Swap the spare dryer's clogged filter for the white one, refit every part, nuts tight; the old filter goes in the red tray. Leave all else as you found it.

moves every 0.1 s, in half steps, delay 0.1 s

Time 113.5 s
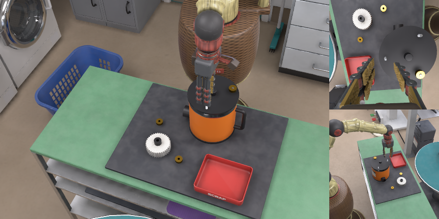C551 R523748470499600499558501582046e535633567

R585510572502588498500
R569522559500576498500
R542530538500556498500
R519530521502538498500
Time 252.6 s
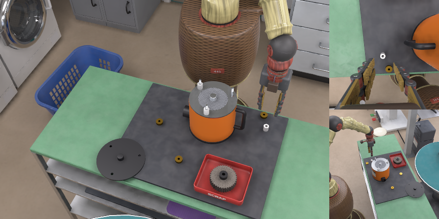C551 R573785475499600501407499538044e554646551

R500572504
R498548504
R498522502
hold
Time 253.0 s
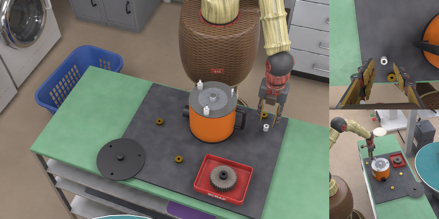C551 R573797475500600501407499538044e555651546

R498498502
hold
hold
hold
R498520500498500500484
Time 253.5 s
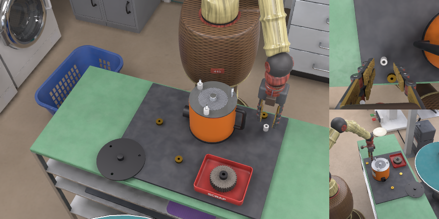C551 R573797475500600500407500538044e555651545

R498542500
R498550500
R498538500
R498520502
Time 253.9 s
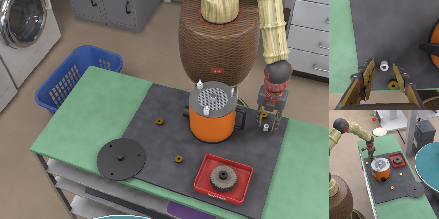C551 R573806474500600500407500538042e557656541

R498504504500500500460
R498496502500500500464
hold
hold
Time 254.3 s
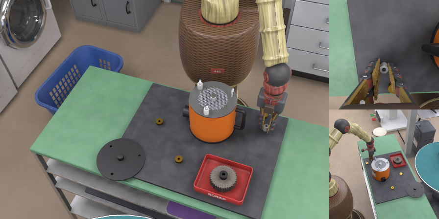C551 R573807475500600500407500538017e557657540

hold
hold
hold
hold
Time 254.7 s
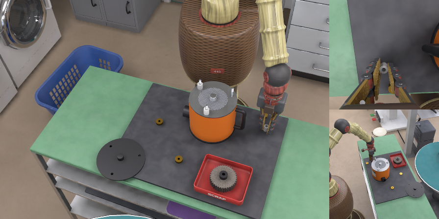C551 R573807474500600500407500538016e557657540

hold
hold
R498468504
R498434504
R498404502
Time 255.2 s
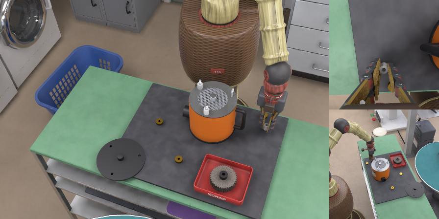C551 R573799475500600500407500538016e556653544

R496392506
R492380504
R488376505
R480374507
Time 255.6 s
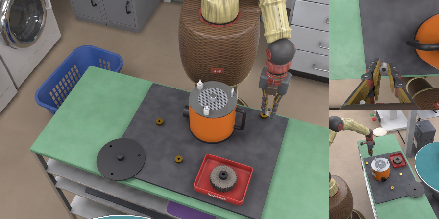C551 R572778475500600499407500538016e552642556

R471376511
R455382514
R439394519
R415426528
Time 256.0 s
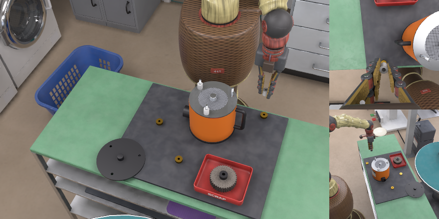C551 R563754478500600499407500538016e547633569

R398460533
R400494533
R415516528
R445530517
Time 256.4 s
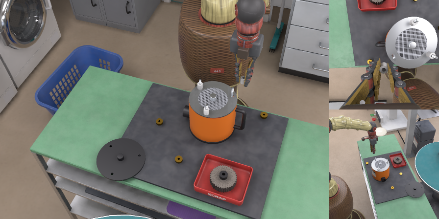C551 R544750484501600500407501538016e541631576

R471532511
R490520504
hold
hold
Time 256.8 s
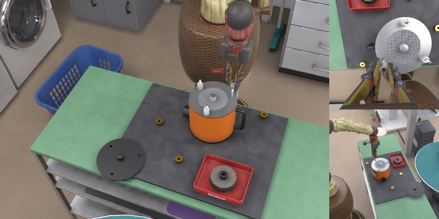C551 R541755484500600500407500538016e540631575

hold
hold
hold
R498498502
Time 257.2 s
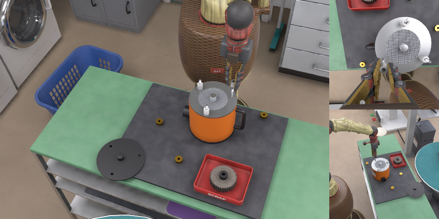C551 R541755485500600500407500538016e540631575

R498498502
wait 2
R498498502
R498502502
R496506502
R496508504
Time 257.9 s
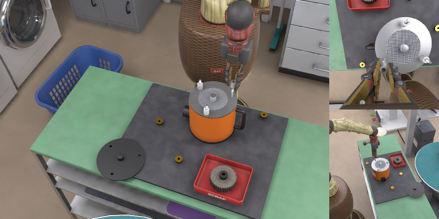C551 R540756484500600500407500538016e540632574

R498510504
R500510504
R500508504498500500500
R500508504494500500500
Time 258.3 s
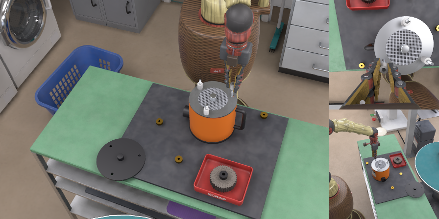C551 R541759485500600500407500538016e540632573

R498508506494500502500
R498506506494500502500
R500506504
R500508504
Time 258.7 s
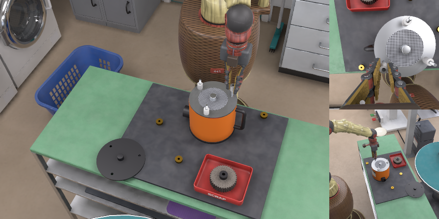C551 R541761485499600496407501538016e540632575

R498512504
R498512504502500500500
R498510502504500498500
R498508502506500498500
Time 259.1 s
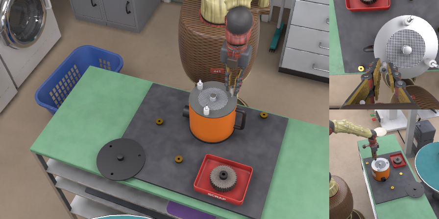C551 R541763485499600496407500538016e540633573

R498510502506500498500
R498508500
R498508500500500498500
R498508502
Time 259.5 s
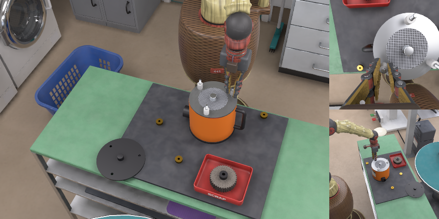C551 R541766485500600500407500538016e540634569

R498508504
R498508502
R498506502500500500510
R498502502
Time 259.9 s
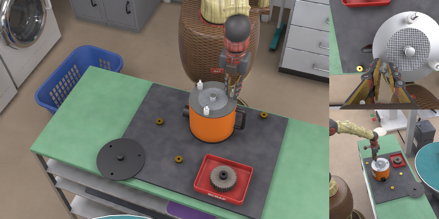C551 R541769485500600500407500538016e540635568

hold
hold
hold
hold
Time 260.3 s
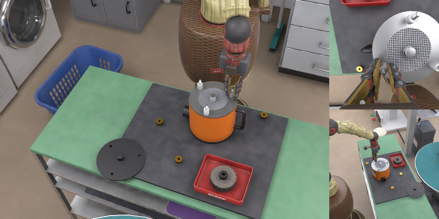C551 R540769485500600500407500538021e540635568

hold
hold
hold
hold
R498480502
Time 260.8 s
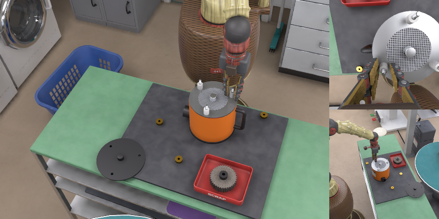C551 R540769485500600500407500538026e540635568

R498460502
R498438502
R492430502500500500518
R462430490
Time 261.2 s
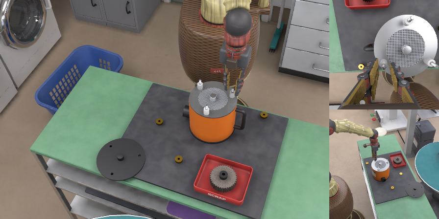C551 R540758484500600499407500538026e540632574

R429442479
R400466465
R386486460
R380496460
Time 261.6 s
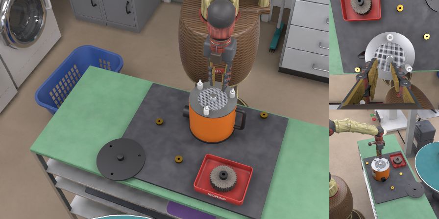C551 R518750476501600500407501538041e534632570

R380496460
R380498462
R380500462
R380498460
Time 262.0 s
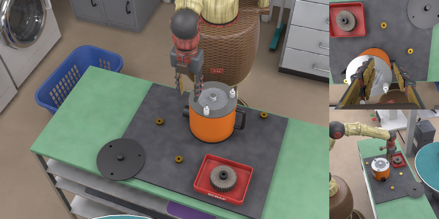C551 R496750469501600500407501538044e524637560

R380498458
R380500460
R380500460
R382500460
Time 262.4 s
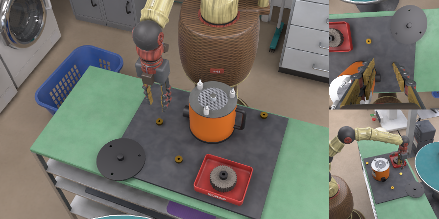C551 R471750459502600500407501538044e512645550

R384504460
R394528463
R407558467
R429588477
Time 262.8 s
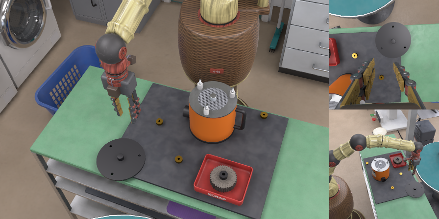C551 R448756451502600500407501538044e498659539

R451608484
R473618489
R484618493
R492610500
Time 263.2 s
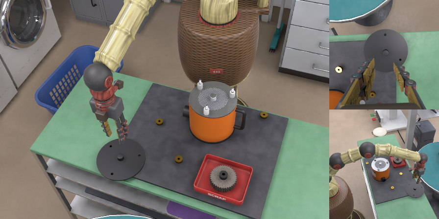C551 R439783448501600501407501538044e491673531

R498594500
R502568500
R504544502
R504520502
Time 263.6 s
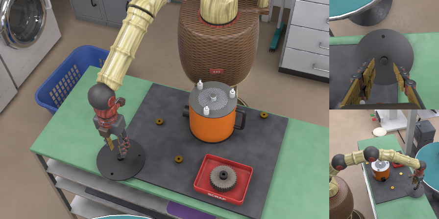C551 R438796448501600500407501538044e488680528

hold
hold
hold
hold
hold
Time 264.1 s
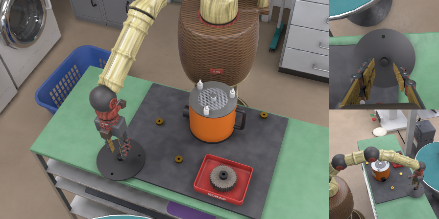C551 R438798448501600500407501538044e488681528

R504496502
R506494502
R506494502
hold
hold
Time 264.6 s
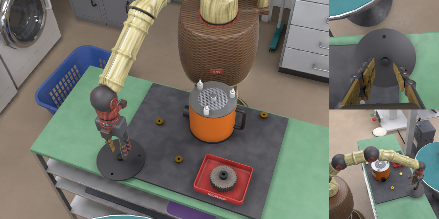C551 R439797448500600500407500538044e489680528

R500502502
R498510502500500500490
R500524504
R500534502
R502532502
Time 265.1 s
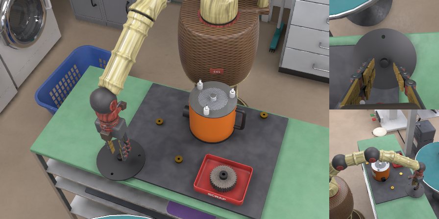C551 R438803448501600500407501538042e488683527

R502524502500500502460
R504510502500500502465
hold
hold
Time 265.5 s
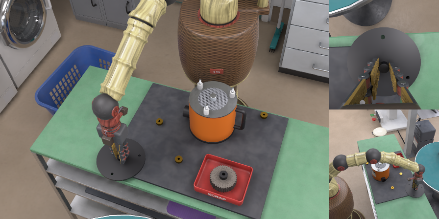C551 R438806448500600500407500538023e487685526

hold
R502496502
hold
hold
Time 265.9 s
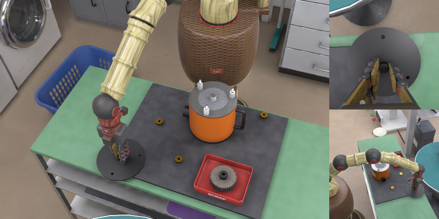C551 R438806448500600500407500538022e487685526

R502466502
R502434502
R502398502
R506382504
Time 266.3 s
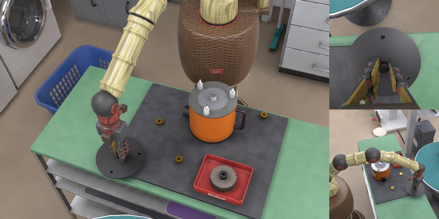C551 R438798448500600500407500538022e489679529

R506370504
R510366504
R516366507
R524366509
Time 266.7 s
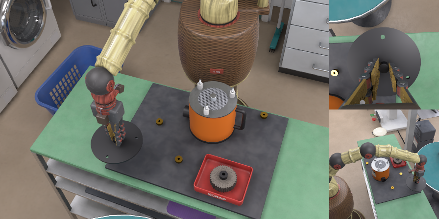C551 R440772448500600500407500538022e493666535

R541376518
R563392527
R592432539
R614470546
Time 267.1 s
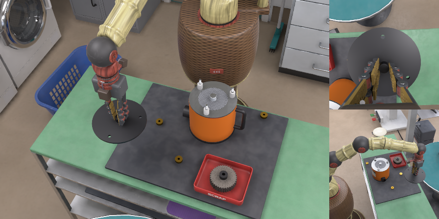C551 R449748452500600500407500538022e503652544

R626494550
R624496550
R624496550
R624496550
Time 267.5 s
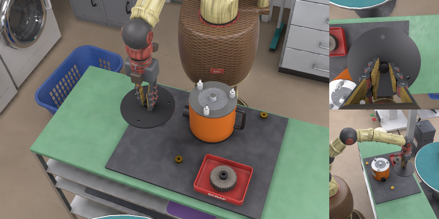C551 R475747463499600500408499538022e517641555

R624496550
R624496550
R624496550
R620498548
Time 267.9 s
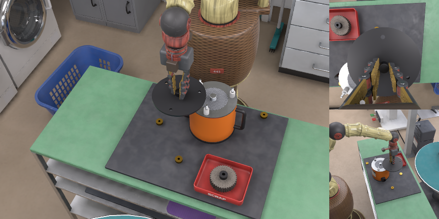C551 R501747473499600500408499538022e529634567

R606508545
R588520538
R557528523
R527530511
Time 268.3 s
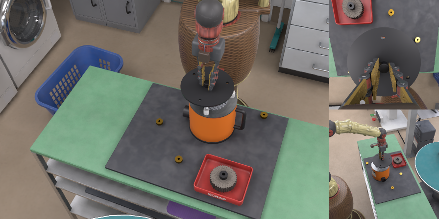C551 R523751482499600500407499538022e535632574

R508520504
hold
hold
hold
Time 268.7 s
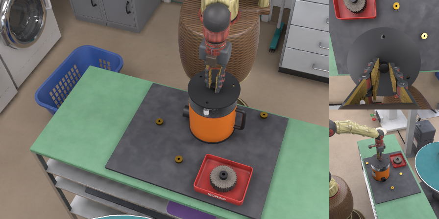C551 R524754482500600500407500538022e535632573

hold
hold
R496498502
R494498502
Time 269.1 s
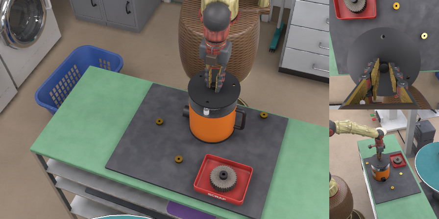C551 R524754482500600500407500538022e535632573

hold
hold
hold
hold
R498502502
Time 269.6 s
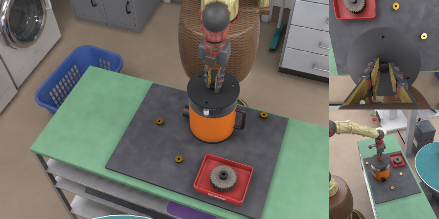C551 R524754482500600500407500538022e535632573

R498506502
R498510504500498500500
R498508504
R498508504
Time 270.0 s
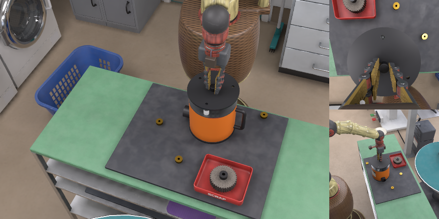C551 R523757482500600500407500537022e535633572

R500508502
R500508502
R498508502
R498508504
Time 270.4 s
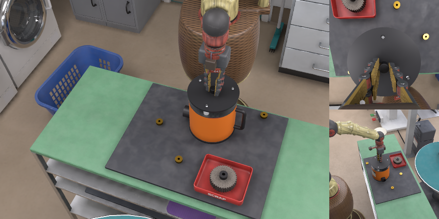C551 R524759482500600500407500537022e535633570

R498508504
R500506504
R500508502498500498510
R498504502
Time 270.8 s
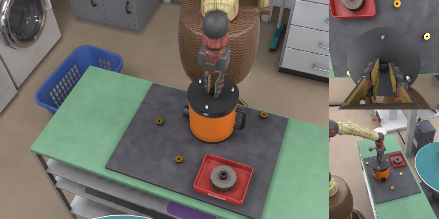C551 R524762482500600500407500537022e535634569

R498500502500500500500
hold
hold
hold
